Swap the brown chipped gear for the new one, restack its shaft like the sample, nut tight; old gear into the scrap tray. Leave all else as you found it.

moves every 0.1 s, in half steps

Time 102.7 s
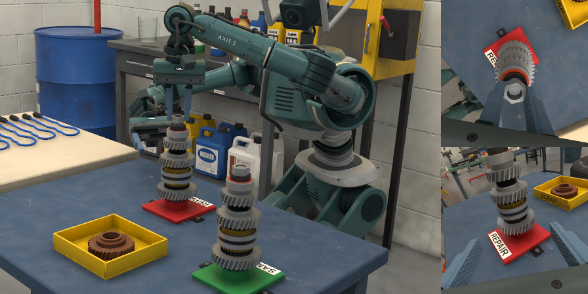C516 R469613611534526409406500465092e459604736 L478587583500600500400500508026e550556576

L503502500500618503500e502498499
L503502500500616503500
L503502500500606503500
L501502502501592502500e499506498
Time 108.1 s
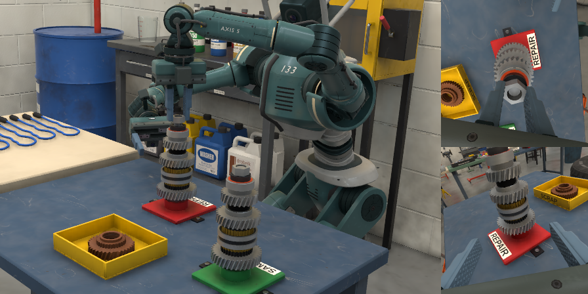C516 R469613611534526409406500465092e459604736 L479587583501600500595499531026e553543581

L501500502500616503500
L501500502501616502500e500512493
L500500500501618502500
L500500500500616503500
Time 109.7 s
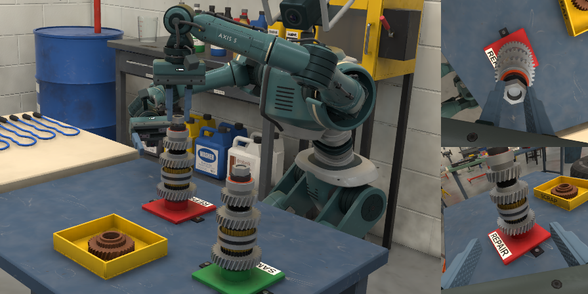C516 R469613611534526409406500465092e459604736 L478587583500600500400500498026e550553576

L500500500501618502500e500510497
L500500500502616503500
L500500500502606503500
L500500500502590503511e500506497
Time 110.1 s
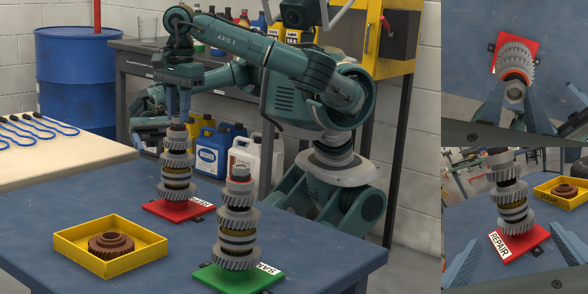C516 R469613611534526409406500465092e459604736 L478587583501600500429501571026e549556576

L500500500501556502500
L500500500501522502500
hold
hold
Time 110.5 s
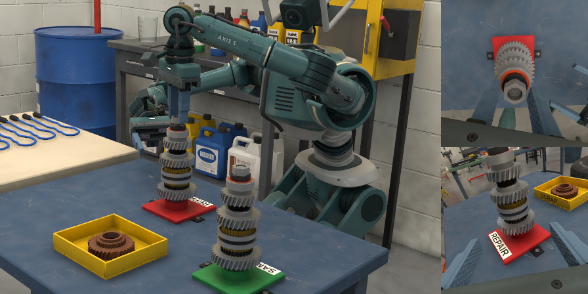C516 R469613611534526409406500465092e459604736 L478588583500600500449500586037e550556576

hold
L500500503500464500500
L500500500500426500500
L500500500500400500500e506490501
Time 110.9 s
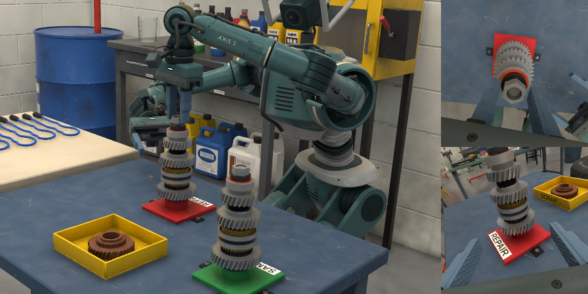C516 R469613611534526409406500465092e459604736 L478588583500600500430500571037e550556576

L500500500500390497500
L500498500500384497500
L500500500500384500500e504490502
L500500500500384500500
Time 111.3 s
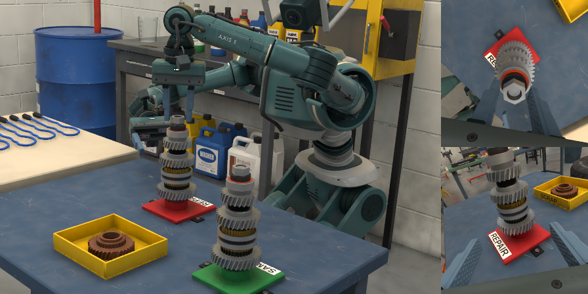C516 R469613611534526409406500465092e459604736 L478588583500600500400500498037e551554576

L500500500502384499500
L498500501500384497500e502486506
L500500500500384497500
R500500500 L500498500500384500500
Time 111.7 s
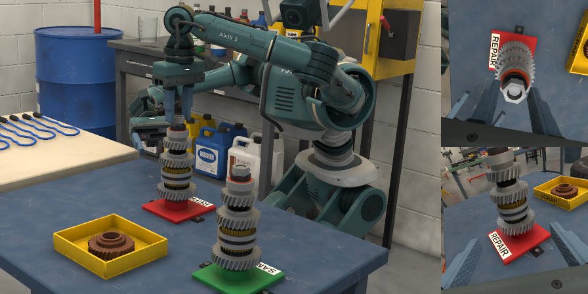C516 R469613611534526409406500465092e459604736 L478588583500600500426500432037e551551577

L499500498500382500500e505488504
L500500500502384499500
L501500502502384499500
L502500499500384497500e502488506
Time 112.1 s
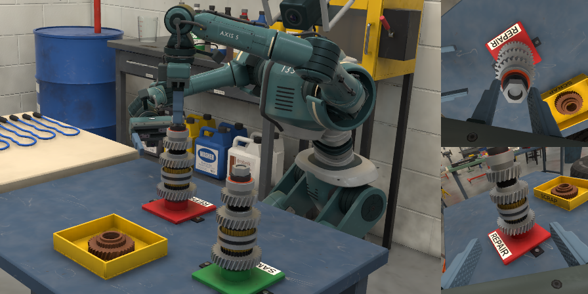C516 R469613611534526409406500465092e460604736 L478588583500600500512500401037e552550577

L500500500500384497500
L498500501500382500500
L500500500500384500500e503484508
L500498500502384499500
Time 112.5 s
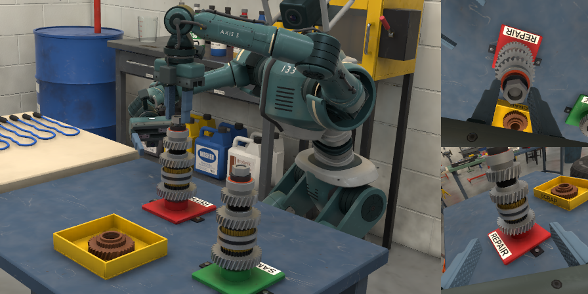C516 R469613611534526409406500465092e459604736 L478588583500600500581500442037e552547579

L500498500502384499500
L500500500500386497500e503486508
L500502500500384497500
L498500501500384500500
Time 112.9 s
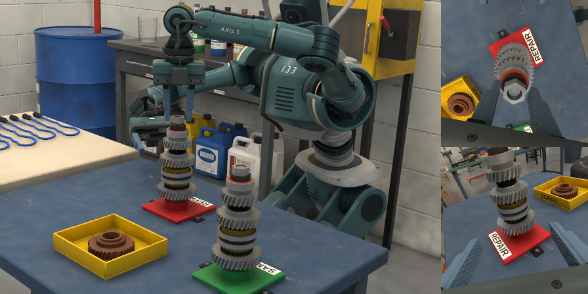C516 R469613611534526409406500465092e459604736 L478587583501600500598499521037e553544581

L500500500500386500500e504484509
L501500502502394499500
L500498500499408498500
L500500500499444498500
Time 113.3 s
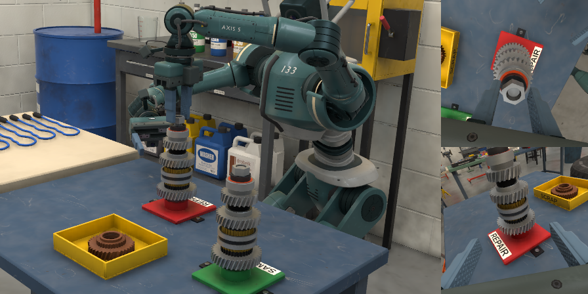C516 R469613611534526409406500465092e459604736 L478587583500600500557500582037e553541582

L500500500500480500500
hold
L500500500500500500463
hold
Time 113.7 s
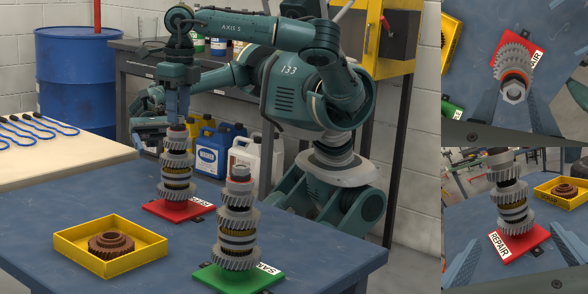C516 R469613611534526409406500465092e459604736 L478587583500600500549500587036e553541582

hold
hold
hold
hold
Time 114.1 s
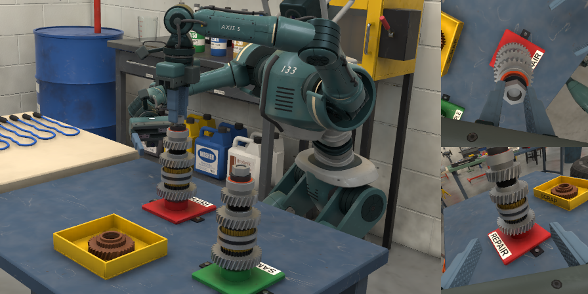C516 R469613611534526409406500465092e459604736 L478587583500600500549500587026e553541582

L502500499500536500500e502500499
L502500499500574500500
L502500499500600500500
L502500499501610502500e498514491
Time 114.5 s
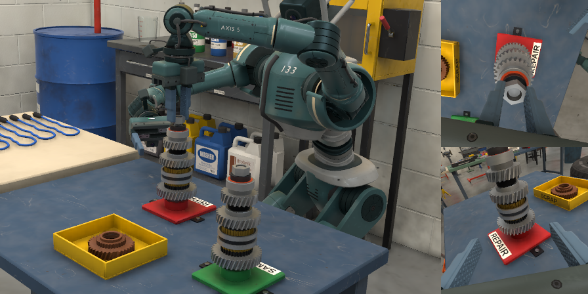C516 R469613611534526409406500465092e459604736 L478587583501600500575500566026e553542581

L502500499501616502500
L502500499500616503500
L499500498500616503500e498514491
L499500498500616503500
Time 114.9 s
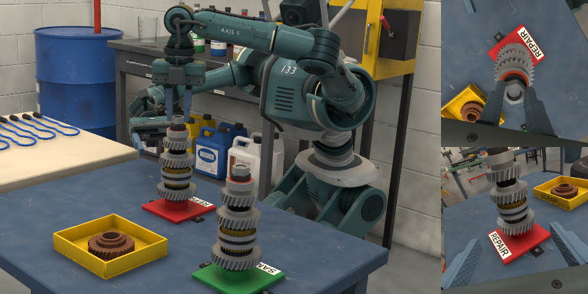C516 R469613611534526409406500465092e459604736 L479587583501600500598499480026e552545580

L499500498500616503500
L499500498500616503500e498510494
L499500498500618503500
L499500498500616503500
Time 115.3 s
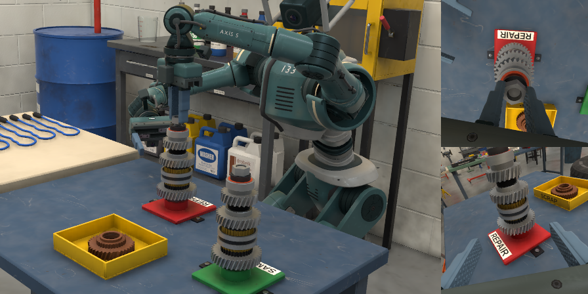C516 R469613611534526409406500465092e459604736 L479588583501600499551499414026e552548578

L497500500501616504500e502512493
L497500500501618504500
L497500500501616504500
L497500500501618502500e499510496
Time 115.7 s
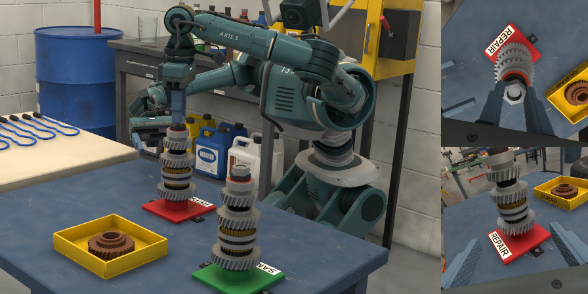C516 R469613611534526409406500465092e459604736 L479588583500600499470500405026e551551577

L498500501501616502500
L498500501500618503500
L498500501501618502500e498510497
L498500501501616502500
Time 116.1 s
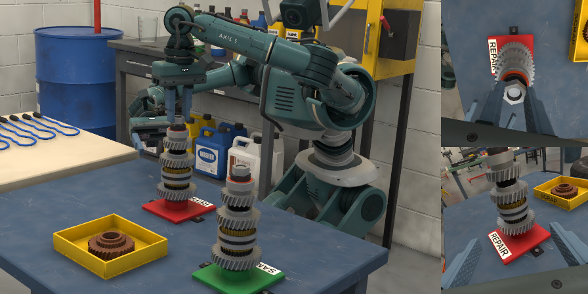C516 R469613611534526409406500465092e459604736 L479588583500600499414500449026e551553576

L500500503502616503500
L500500503502616503500e500508497
L500500503501618502500
L500500503500614503500
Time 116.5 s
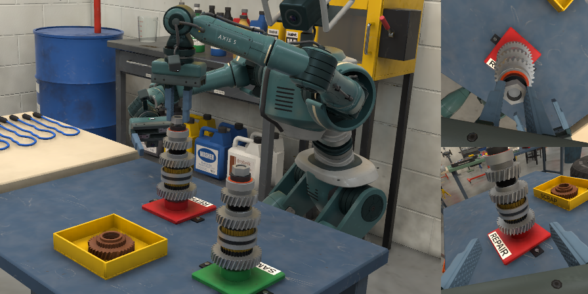C516 R469613611534526409406500465092e459604736 L478588583500600500404500529026e550555576

L500500503501606502500e498510497
L501500502501590502511
L501500502501556502500
L501500502501522502500
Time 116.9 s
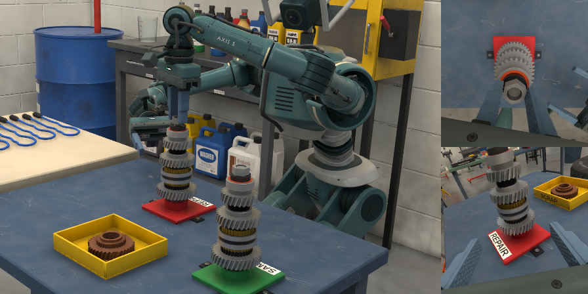C516 R469613611534526409406500465092e459604736 L478588583500600500447500585035e549556576

hold
hold
hold
L500500500500464500500e504492502
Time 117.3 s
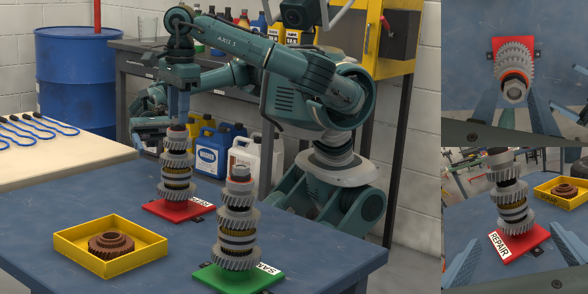C516 R469613611534526409406500465092e459604736 L478588583500600500449500586037e549557575

L500500500502426499500
L500500500502400499500
L500500500500392497500e504490502
L500500500499386498500
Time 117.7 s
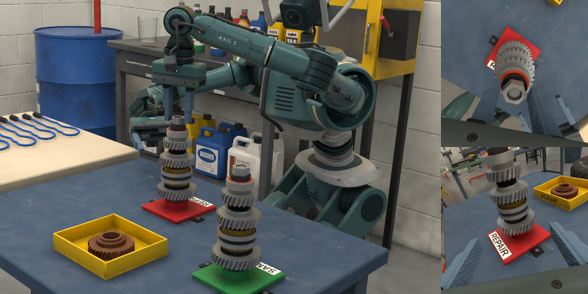C516 R469613611534526410406500465092e459604736 L478588583500600500404500529037e550555576

L500498500499384498500
L500500500500382500500e507490502
L500500500502384499500
L501500502502384499500
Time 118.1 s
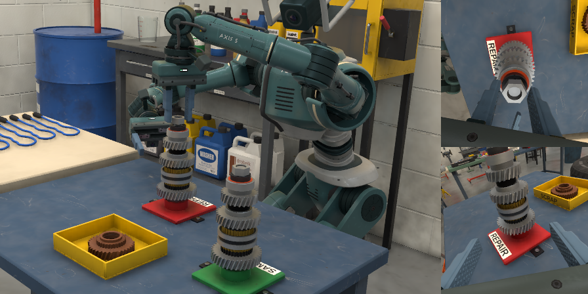C516 R469613611534526409406500465092e459604736 L478588583500600500414500449037e551553576

L500500500500384497500e504488505
L500500500499382498500
L500500500499382498500
L500500500502384499500e504488505
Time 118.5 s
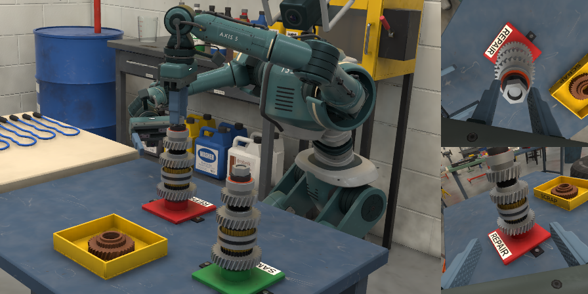C516 R469613611534526409406500465092e459604736 L478588583500600499481499402037e551551577

L500500500502386499500
L500500500500384500500
L500500500500382500500e504486505
L500500500502382499500
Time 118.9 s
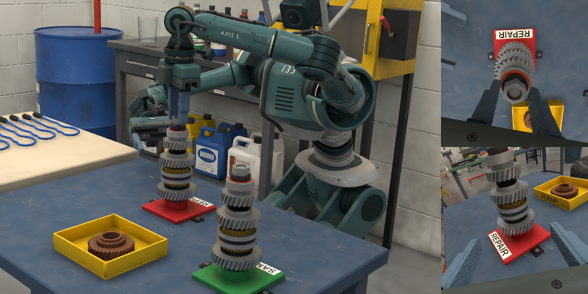C516 R469613611534526409406500465092e459604736 L478588583500600499560500420037e552548578

L500500500502382499500
L500500500500384497500e502486509
L500500500500384497500
L498498501500384500500
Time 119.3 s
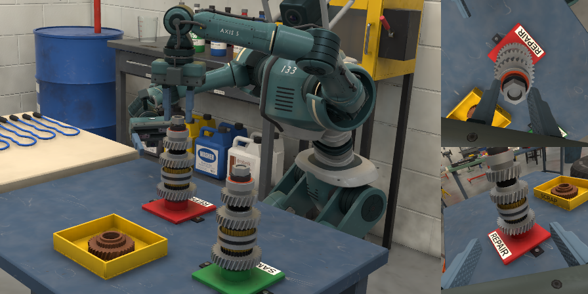C516 R469613611534526409406500465092e459604736 L478588583501600500600499491037e552545580

L500500500500384500500e505484506
L500500500502384499500
L500500500502386499500
L500502500500396497500e503484510
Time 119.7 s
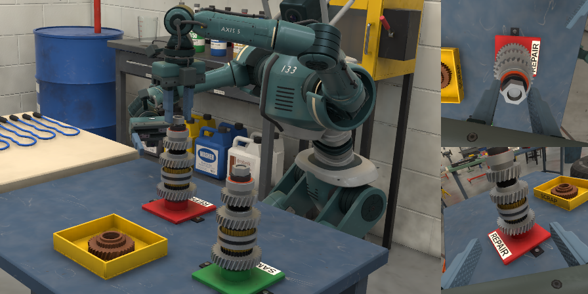C516 R469613611534526409406500465092e459604736 L478588583500600501575499566037e553543581

L500500500499408498500
L498498501500444500500
L500500500500478500500
hold
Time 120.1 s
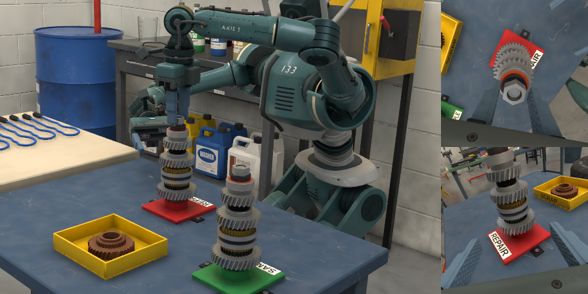C516 R469613611534526409406500465092e460604736 L478588583500600500549500587037e553541582

L500500500500500500463
hold
hold
hold
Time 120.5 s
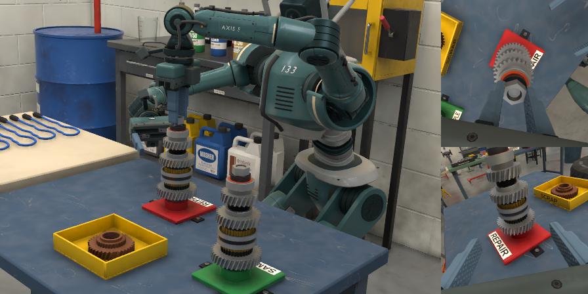C516 R469613611534526409406500465092e460604736 L478588583500600500549500587027e553541582

hold
hold
L500500500500536500500
L500500500500574500500
L502500499498600501500e500512493
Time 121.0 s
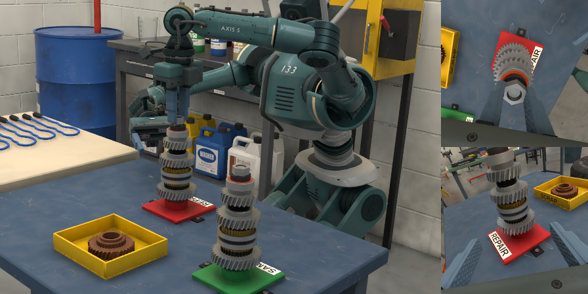C516 R469613611534526409406500465092e460604736 L478588583501600500562499578026e553542581

L502500499500610503500
L502500499500616503500e500510493
L500500500500616503500
L499500498500618503500
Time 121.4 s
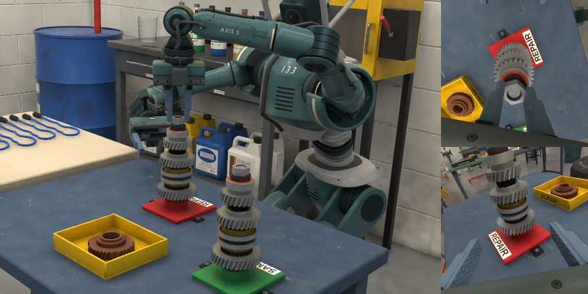C516 R469613611534526409406500465092e459604736 L479588583501600500600499501026e552545580

L499500498500618503500e498514491
L499500498500616503500
L499500498501616504500
L499500498501616504500e502512493
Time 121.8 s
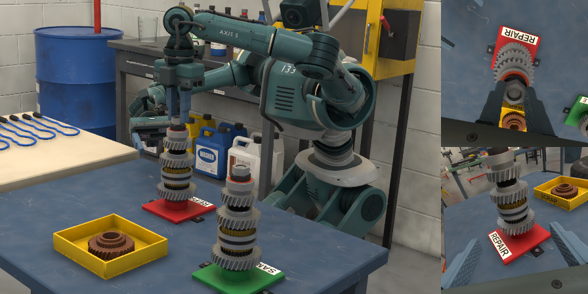C516 R469613611534526409406500465092e459604736 L479588583501600499568499426026e552548578

L499500498501618504500
L497500500501616502500
L497500500501616502500e496510495
L497500500502616503500
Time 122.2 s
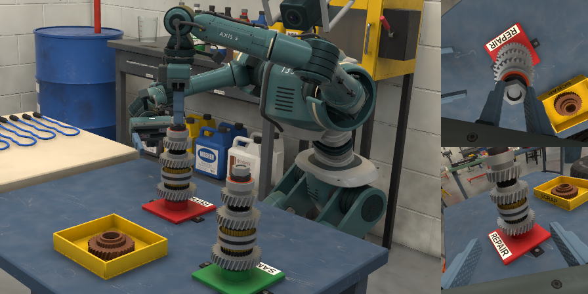C516 R469613611534526410406500465092e459604736 L479588583501600499491499400026e551550577

L497500500502616503500
L498500501502616503500e499510496
L498500501501616502500
L498500501501616502500
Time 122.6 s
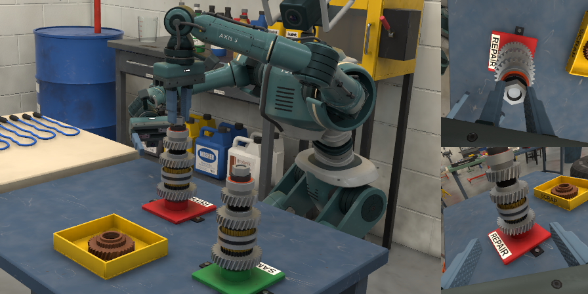C516 R469613611534526409406500465092e459604736 L479588583500600500420500440026e551553577

L498500501501618502500e500508497
L498500501501618502500
L500500503502616503500
L500500503502618503500e499510496
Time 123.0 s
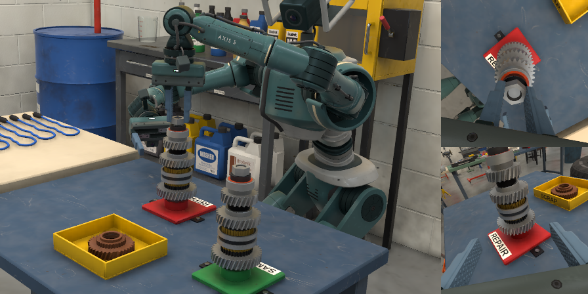C516 R469613611534526409406500465092e459604736 L478588583500600500402501519026e550555576

L500500503502616503500
L501500502501606502500
L501500502501590502511e500506497
L501500502501556502500
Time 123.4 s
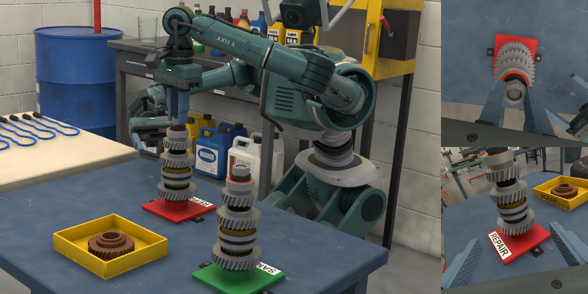C516 R469613611534526409406500465092e459604736 L478588583501600500436501577027e549556576

hold
L500500500501504502500
hold
hold
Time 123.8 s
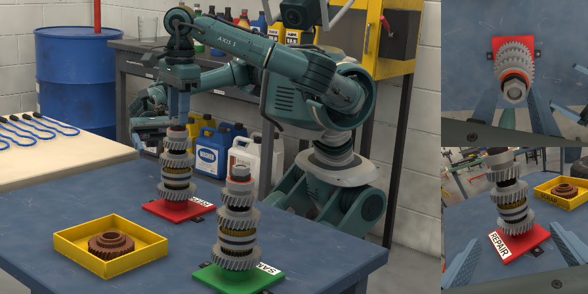C516 R469613611534526409406500465092e460604736 L478588583500600500450500586037e550556575

hold
L500500500500462500500
L500500500500426500500
L500500500502402499500e502490503
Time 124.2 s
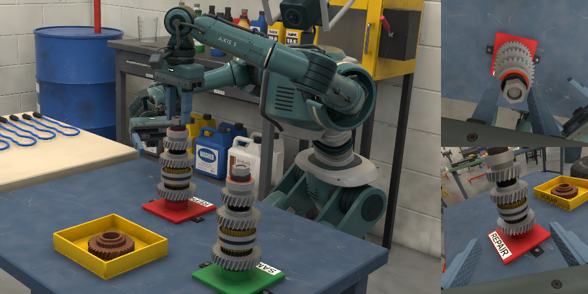C516 R469613611534526409406500465092e459604736 L478588583499600500424499564037e550556575

L500500500500390497500
L500500500500384497500
L500500500499384498500e504490502
L500500500500384500500
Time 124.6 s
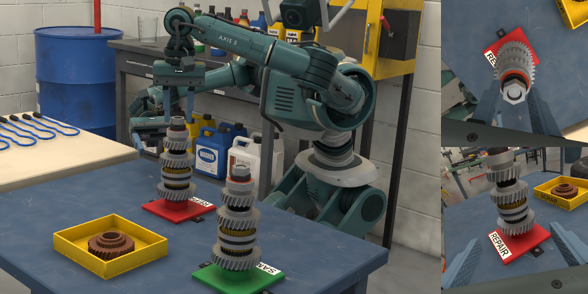C516 R469613611534526410406500465092e459604736 L478588583500600500400500498037e551554576

L500500500500384500500
L500502500502384499500e502488503
L500500500502384499500
L500498500500384497500
